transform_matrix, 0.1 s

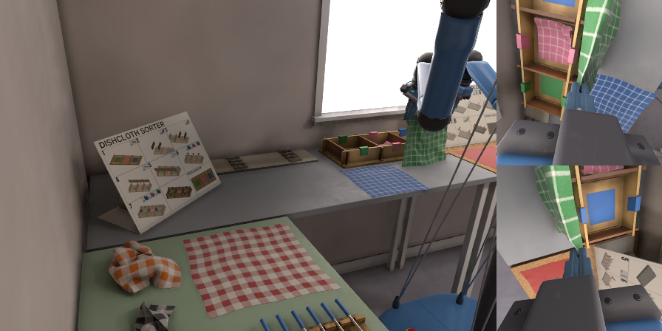R 464 -234 222, 25 0 -97, 97 0 25, 2. L 462 -19 221, 24 -1 -97, -97 0 -24, 2. Base. Camera -765 1124 629, 87 -32 -38, -34 -94 0
right matrix: -0.001 0.969 0.246 0.464 1.000 0.000 0.000 -0.234 0.000 0.246 -0.969 0.222; gripper: 0.002
left matrix: 0.000 -0.970 0.243 0.462 -1.000 -0.002 -0.008 -0.019 0.008 -0.243 -0.970 0.221; gripper: 0.002
base: 0.000 0.000 0.000

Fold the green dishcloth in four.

right matrix: 0.000 0.965 0.262 0.470 1.000 0.002 -0.005 -0.234 -0.006 0.262 -0.965 0.231; gripper: 0.000
left matrix: 0.000 -0.967 0.254 0.467 -1.000 0.000 -0.003 -0.020 0.003 -0.254 -0.967 0.230; gripper: 0.000
